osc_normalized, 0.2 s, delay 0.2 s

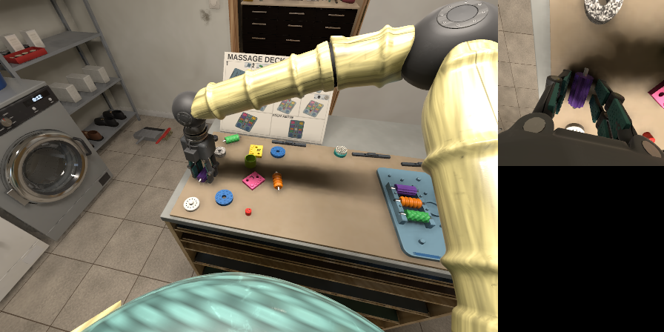R 499 315 34, 0 1 -100, -4 -100 -1, 45. Camera 125 27 538, 65 23 -73, 34 -94 0

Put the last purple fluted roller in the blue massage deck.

[0.000, 0.000, 0.000, 0.000, 0.000, 0.000, 0.66]
